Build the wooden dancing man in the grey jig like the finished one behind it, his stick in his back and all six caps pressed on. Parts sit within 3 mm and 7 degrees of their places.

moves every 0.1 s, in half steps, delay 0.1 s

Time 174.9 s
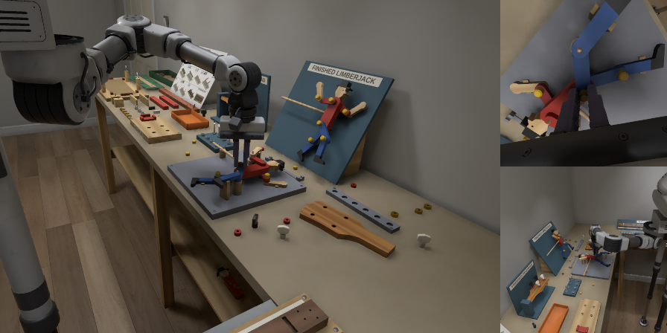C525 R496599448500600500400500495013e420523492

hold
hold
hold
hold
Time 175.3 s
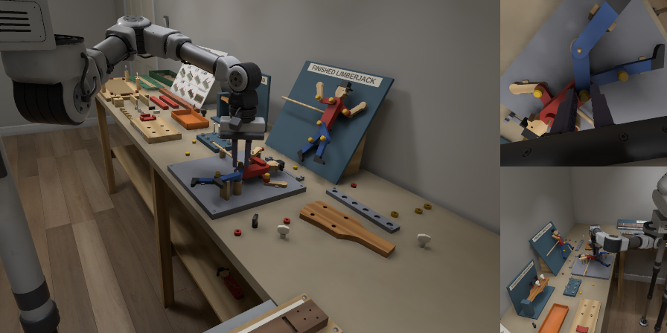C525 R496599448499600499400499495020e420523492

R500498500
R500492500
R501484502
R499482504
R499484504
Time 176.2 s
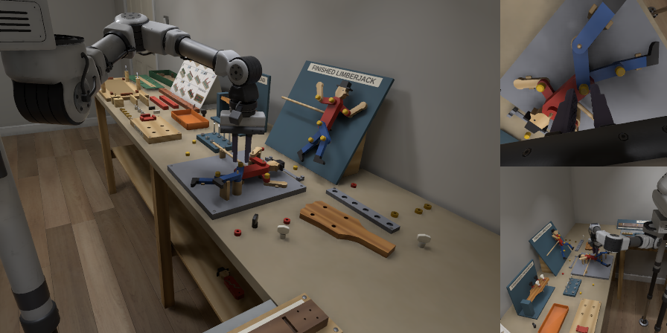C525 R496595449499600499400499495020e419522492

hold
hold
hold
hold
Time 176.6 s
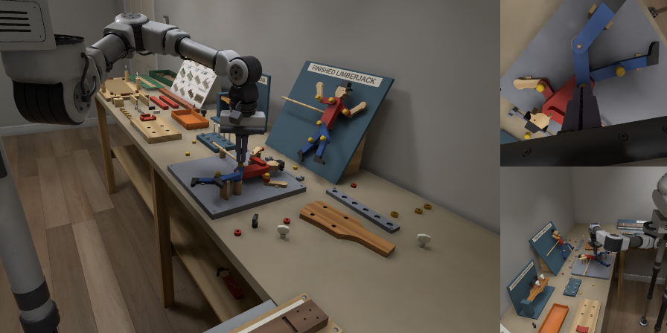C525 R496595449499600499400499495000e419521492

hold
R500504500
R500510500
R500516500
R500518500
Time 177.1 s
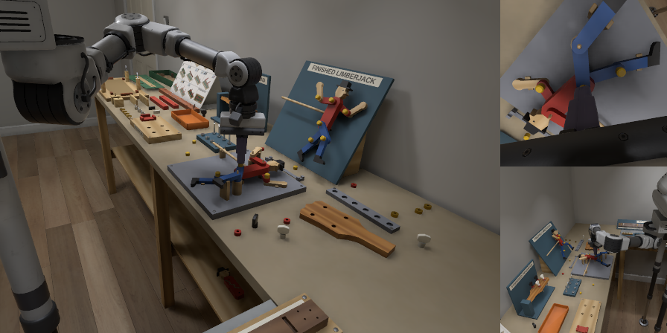C525 R496596449500600499400499495000e419522492

R498520501
R498520501501500502500
hold
hold
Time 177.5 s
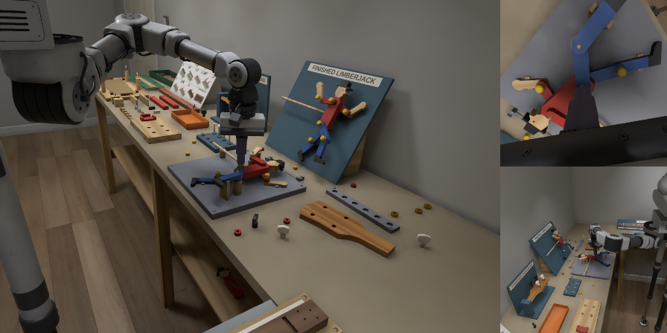C525 R496597449500600500400500495000e419522492

hold
R498504501496500501500
R500488500494504500500
R508470505492522501500
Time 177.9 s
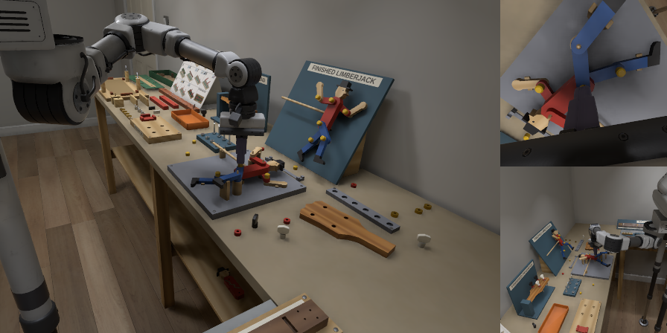C525 R496596449499600499400499495000e419522492

R514456510494544500500
R523466515494566500500
R527484520494578502526
R530496523493584505500
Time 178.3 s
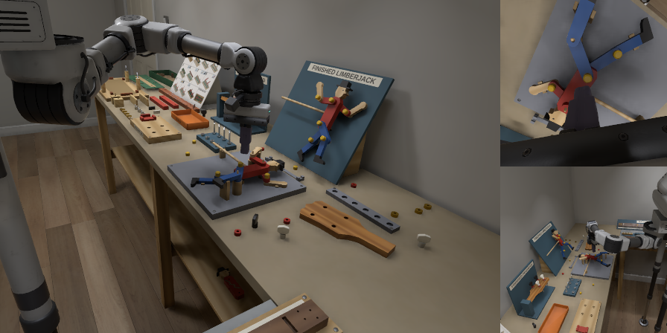C525 R499590451498600494404500528000e419523493

R528500524493584505500e535536502
R526500525495584504500
R526500525495586504500
R528500524498586505500
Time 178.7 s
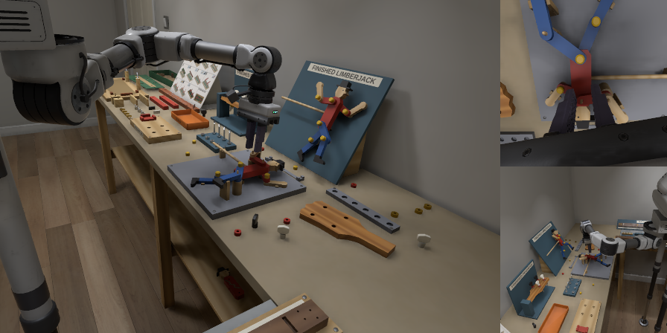C525 R505590456491599493436500577027e425529493

R528500524498586507500
R527500526500586506500
R527500526500586506500
R527500528500584506500
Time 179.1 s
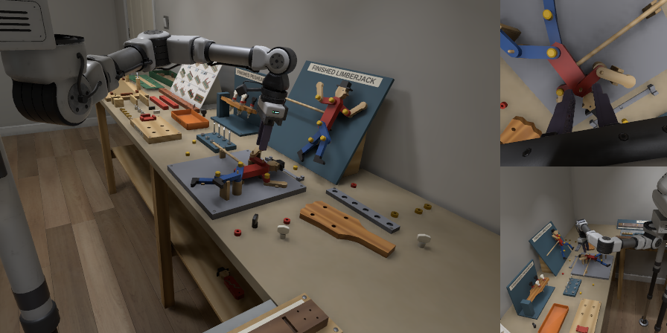C525 R510590461484599499490500600026e434531491

R529500528501584508500e534482483
R529500528503586508500e530472483
R531498527504586505500e524476485
R530498530506586504500
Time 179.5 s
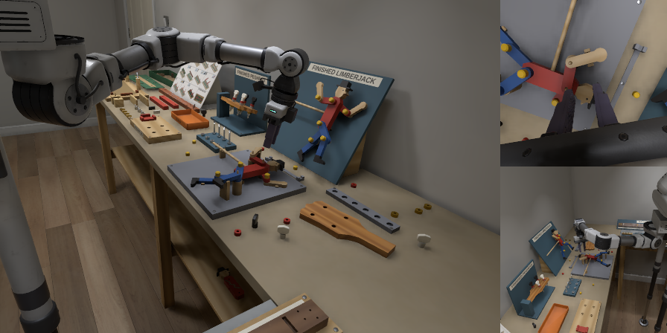C525 R516590467481598510547500588026e440529488

R532500529506586504500
R534498528506586504500
R534498528508584504500
R534498528508584504500
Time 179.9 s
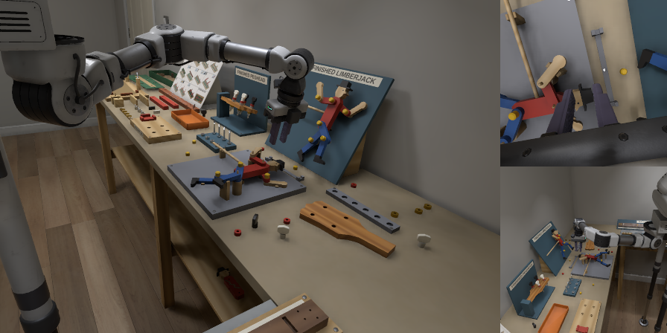C525 R522589473488597523588500547026e443527486

R535500526507586502500
R535500526504586501500
R534500524503586501500
R535500521502584499500
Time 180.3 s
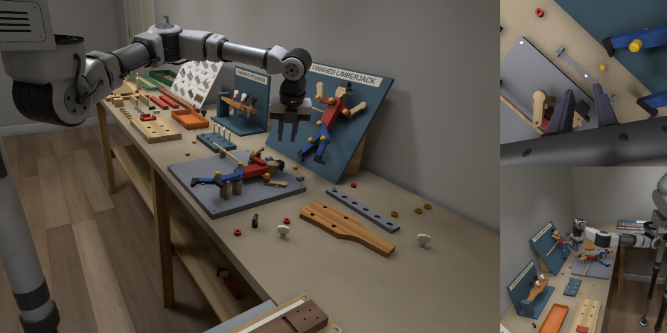C525 R529589478503596529599500490026e442527487

R535502521502584499500
R535512521500586500500
R533528520500584500500
R527562516500568500500
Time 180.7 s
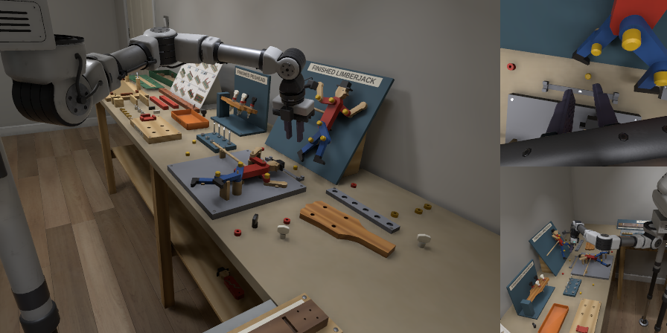C525 R537592483520596521572500431026e438531490

R519586510502550499500
R511580507500526500500
R503554503500510500500
R500524500
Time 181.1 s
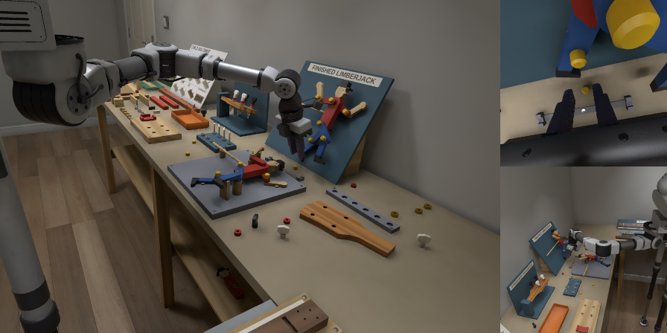C525 R540605484524596516555500416026e437539491

R499508498
hold
R500500500
hold
R500508500
R500522500
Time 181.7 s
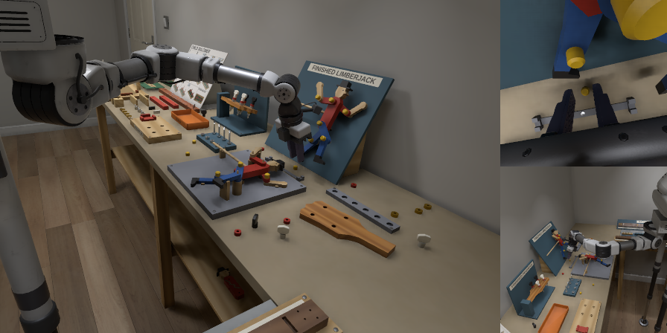C525 R540607484525596516554500416026e437540491

R499534498
R499538498
R500530500
hold
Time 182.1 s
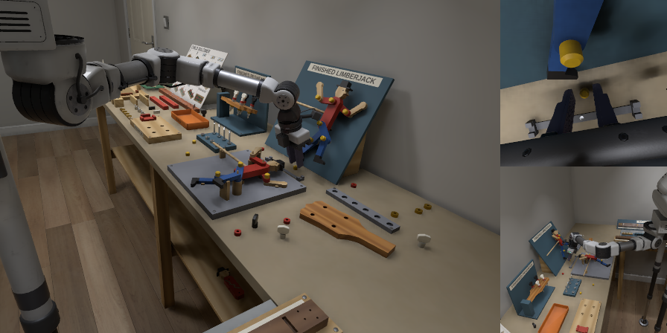C525 R540613484524596516554500416026e438543491

R500504500
hold
R500500500500500500474
hold
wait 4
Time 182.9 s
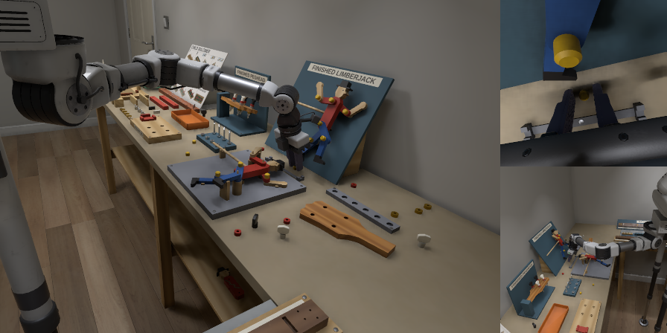C525 R540615484525596516554500416026e438544491

hold
hold
hold
hold
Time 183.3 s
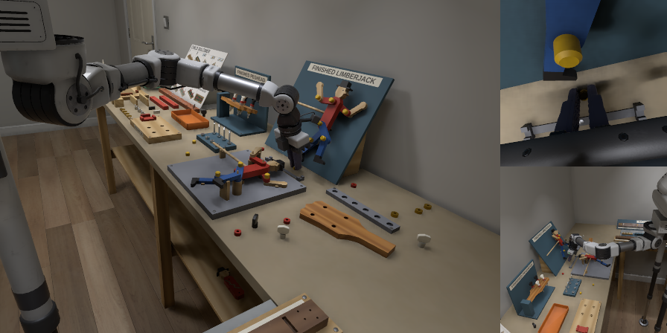C525 R540615484525596516554500416013e438544491

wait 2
R500486500e498500501
R497466499
R493434494
R487410488
R468400471
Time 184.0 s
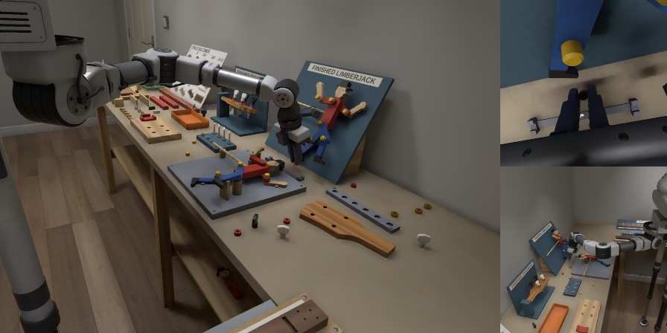C525 R539609484525596516554500416013e437541491

R446408452
R421438431
R408470419
R407498419e444488510
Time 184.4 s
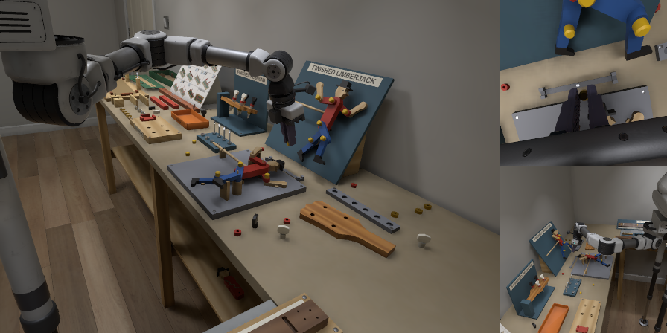C525 R527590473525595516554500416013e426529493

R416510428e456498508
R444520450
R471524472
R490520489
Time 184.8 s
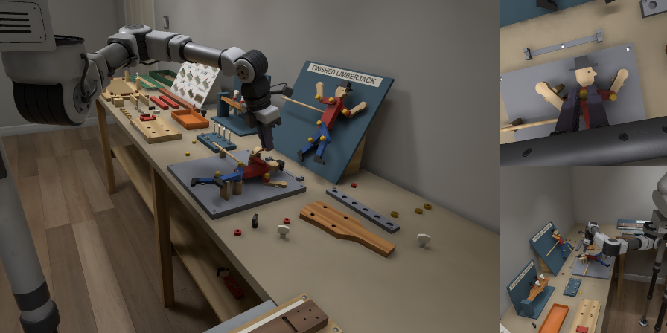C525 R514591461525595517554500416013e420529494

hold
R500502500
hold
hold
R500512500
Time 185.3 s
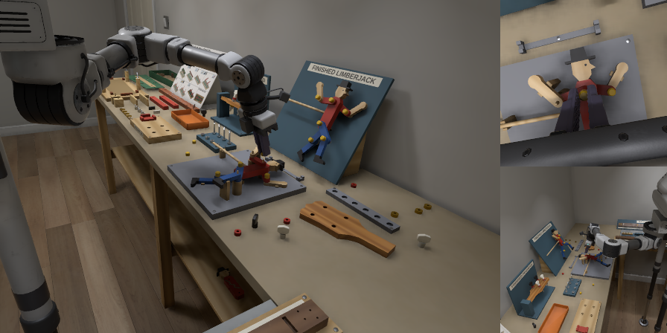C525 R512594460525596516554500416013e419530494

R499522498
R499524498499500503500
R500520500
hold
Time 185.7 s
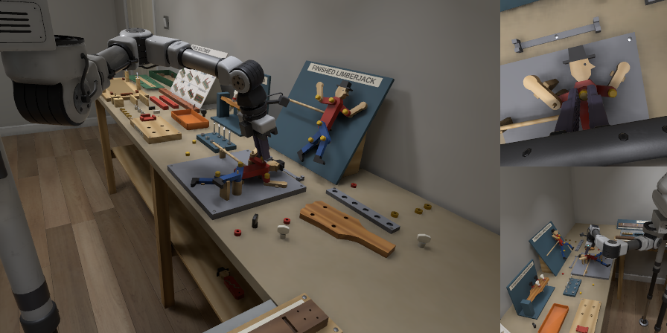C525 R512597459524596516554500416013e420531494

R500504500
R500502500
hold
hold
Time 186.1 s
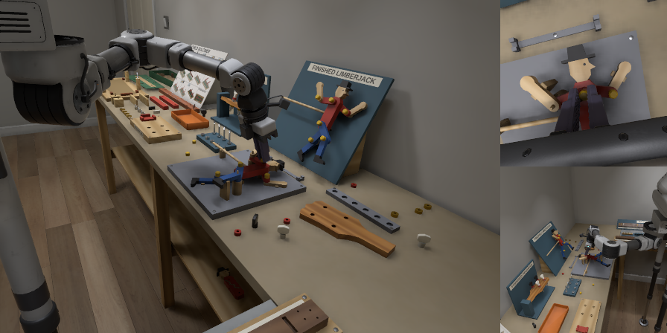C525 R513598460524596516554500416013e420532494

R500502500500500500510
R500502500500500500508
hold
hold
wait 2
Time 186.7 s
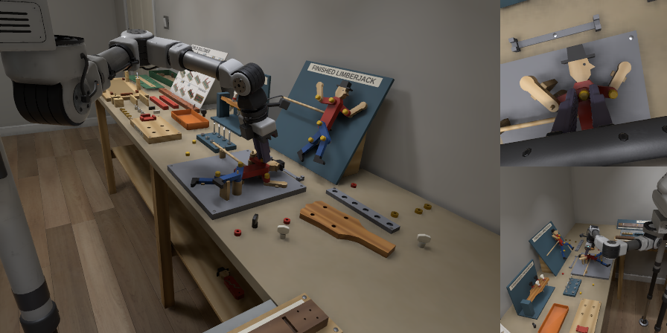C525 R513598459524596516555500416023e420532494

R498496501496500506500
R495488498488500519500
R497484497481498530500
R501486497478500534500
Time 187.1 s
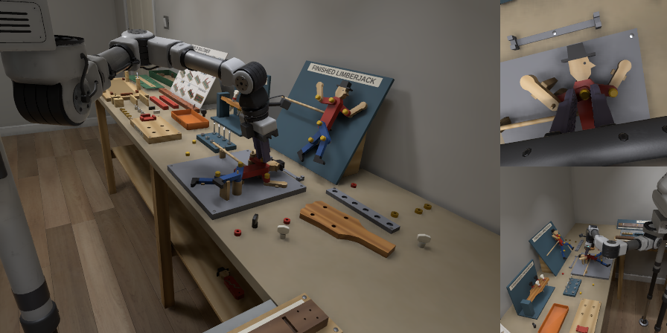C525 R512597459519597512555500416021e422531494

R502492499481500528480
R500496500489500517500
hold
hold
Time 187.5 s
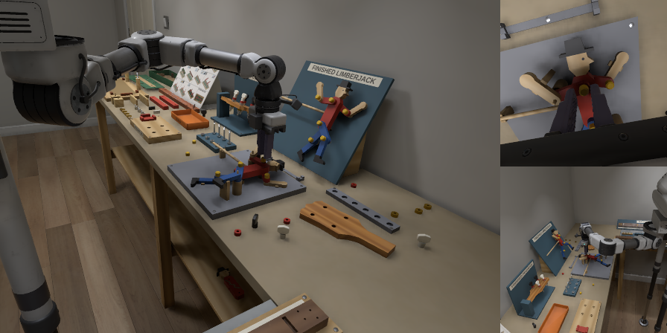C525 R512595459500600500555500416021e429532492

R498502501500500500500
hold
R500500500
hold
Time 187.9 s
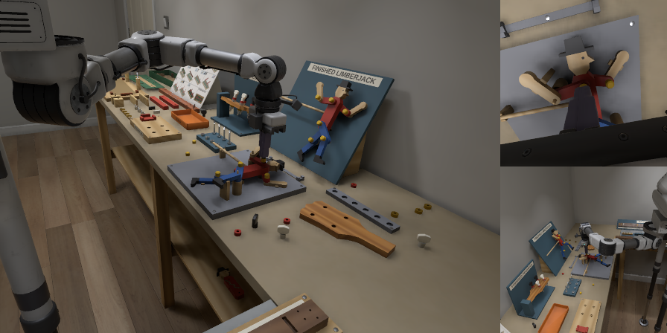C525 R512595459499600500555500416000e429532493

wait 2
R500508500
R500516500
R500520500
R500518500
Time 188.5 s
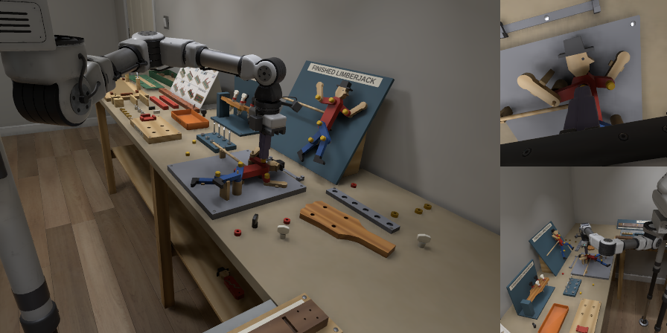C525 R512597459500600500555500416000e429532493

R500520500
hold
hold
R500502500
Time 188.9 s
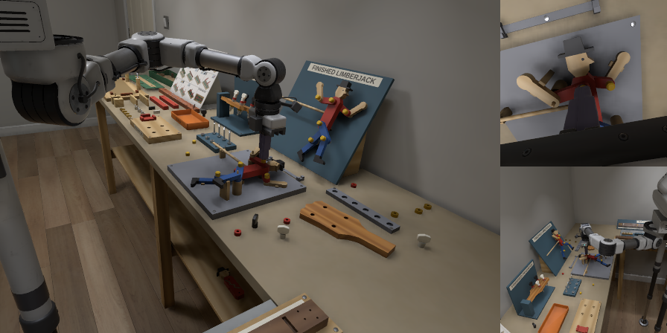C525 R512597459500600500555500416000e429533493

R497486503498496501500
R480468522498478501500
R461454544500458500500
R441464566500436500500
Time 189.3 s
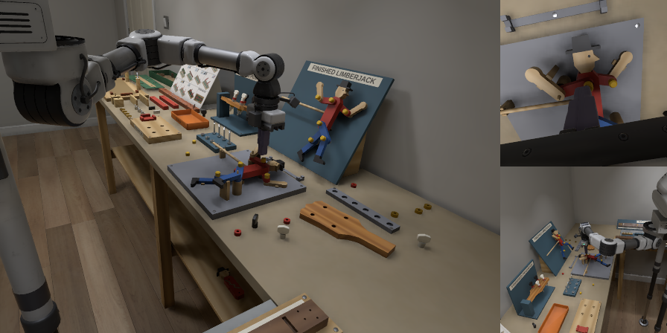C525 R508592463499600499566500425000e423529493

R431484580500424500526
R425498587500416500500
R423500588500416500500
R425500587500416500500
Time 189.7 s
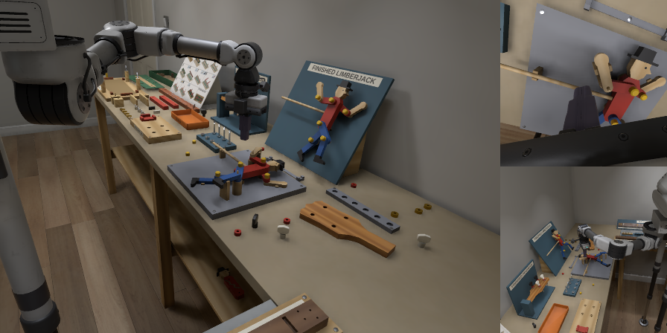C525 R494590480500600500596500471014e405526494

R426500589500416500500
R426500589500416500500
R423500588500416500500
R423500588500416500500
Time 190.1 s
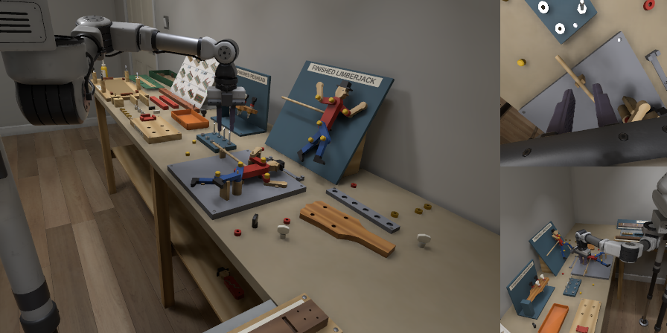C525 R479590497500600500596500529026e389524492

R425500587501416502500
R425500587501416502500
R425502587500416500500
R425514587500416500500
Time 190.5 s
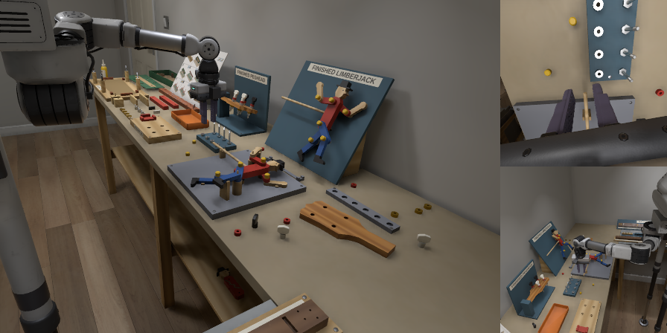C525 R465590512500600500569501572026e380523489

R428534584500420500500
R445564565502438499500
R464586541502460499500
R483578519500482500500
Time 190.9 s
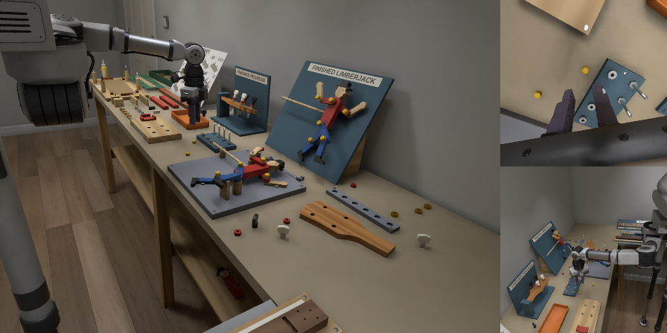C525 R453599527500600500526500597026e373525487

R496552506
R501524502
hold
hold
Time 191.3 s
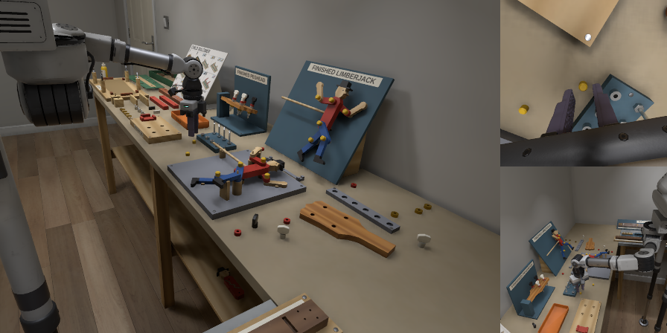C525 R451608529500600499521501598026e373531488

hold
R499516498
R499530496
R499540496
R502534499
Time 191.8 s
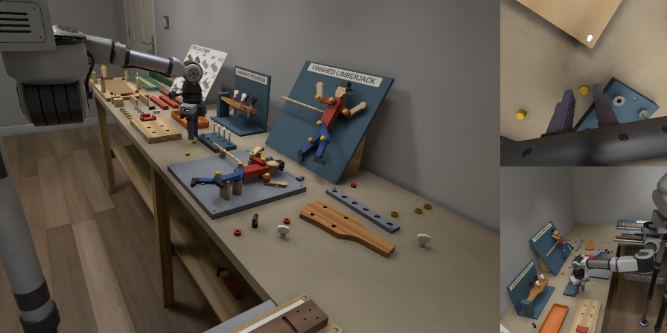C525 R451612528500600499521501598026e373532489

R500522500
hold
hold
R500500500500500500474
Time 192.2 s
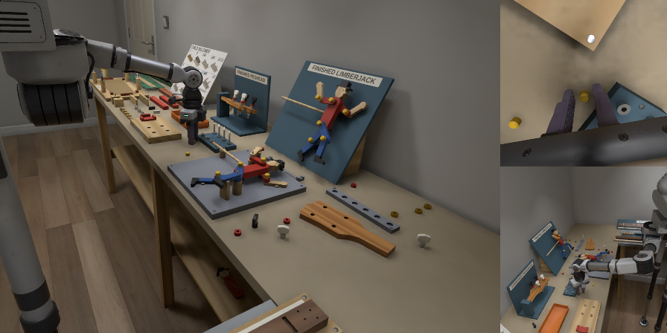C525 R451616528500600499521501598026e373534489

hold
hold
hold
hold
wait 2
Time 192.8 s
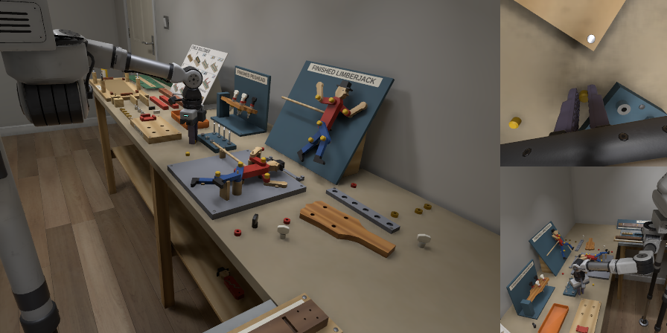C525 R451616528500600499521501598013e373534489

hold
R500486500
R502466499
R504436492
R508412482
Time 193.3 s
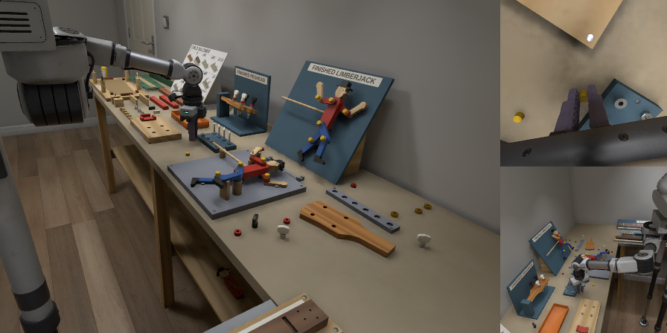C525 R451609528500600499521501598013e373531488

R519400459
R531406433
R542432406
R549460390
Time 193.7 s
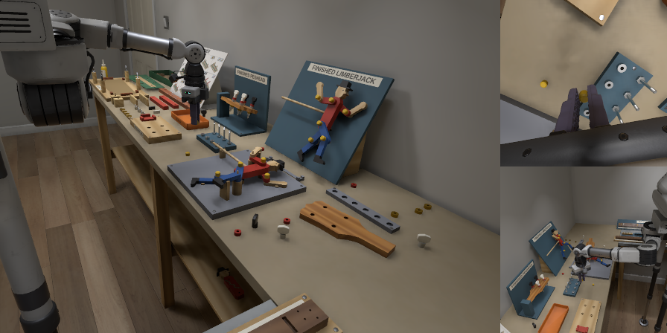C525 R457591516500600500521500598013e373520486

R555484382
R556498379498498501500e534494511
R555502378e537520520
R555502378e547522523
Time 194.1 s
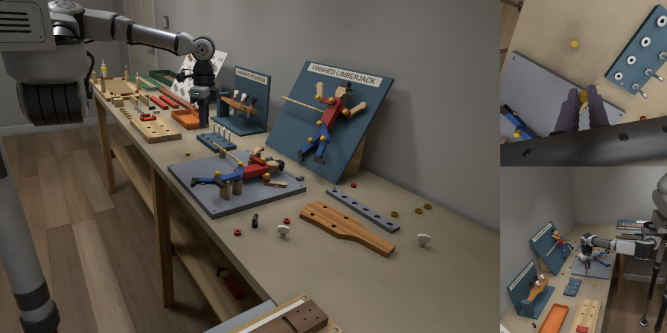C525 R468589492499600500521500598013e379518487

R553500378
R555500378
R553500378
R553500378e591490509
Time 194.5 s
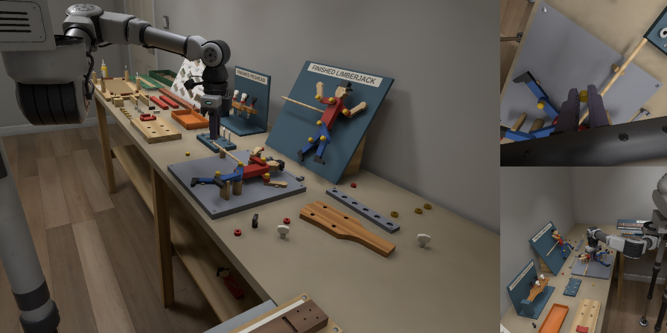C525 R478589470499600500521500598013e389518490

R554500380e599520515
R554502380e609526511
R551504388e608510499
R545506401
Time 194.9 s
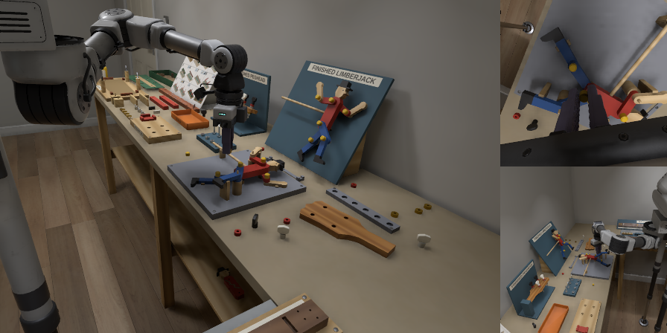C525 R488589447499600500521500598013e409520492

R530510431
R516514462
R506510487
hold
